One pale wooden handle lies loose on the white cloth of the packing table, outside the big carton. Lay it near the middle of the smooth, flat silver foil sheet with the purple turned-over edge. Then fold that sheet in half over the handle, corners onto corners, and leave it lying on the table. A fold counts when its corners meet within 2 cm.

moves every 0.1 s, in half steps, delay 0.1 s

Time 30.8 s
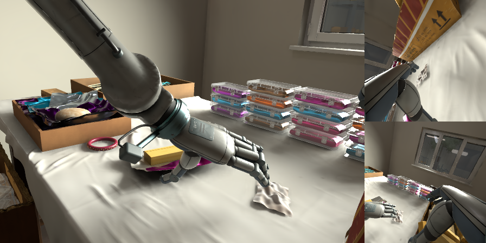C519 R541505302490587549567470567093t515490622i521603619m504605623r487605619l472601598e511499181 L517565354516592535402510517093t515537605i521370599m504368603r487367599l468376576e425463331

L481512521
L476504531
L478500532500498503500
L482494531498494507500
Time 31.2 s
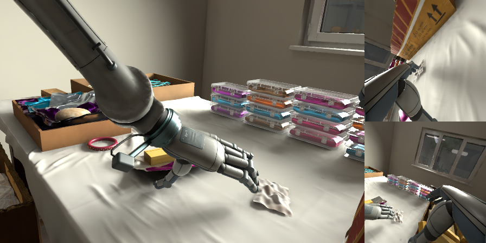C519 R541505302490587549567470567093t515490622i521603619m504605623r487605619l472601598e511499181 L513569358516592535402510517093t515537605i521370599m504368603r487367599l468376576e423465335

L489484528496488511500
L491482529492484515500
L492482533490482516500
L490482538487478516500
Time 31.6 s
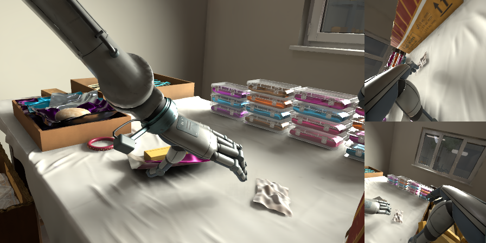C519 R541505302490587549567470567093t515490622i521603619m504605623r487605619l472601598e511499181 L510566365506594533400503509093t515537605i521370599m504368603r487367599l468376576e423463334

L487482540483474514500
L490486532487478509500
L495492515
hold
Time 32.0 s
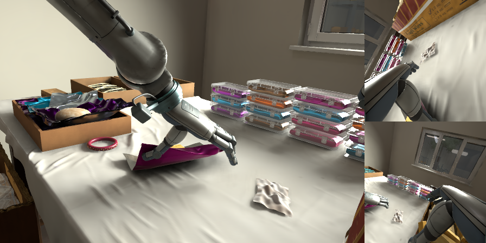C519 R541505302490587549567470567093t515490622i521603619m504605623r487605619l472601598e511499181 L507563372491597522401493492093t515537605i521370599m504368603r487367599l468376576e425463332

L500500500500500500500
hold
hold
L497504505497496508500
L495506512493492516500
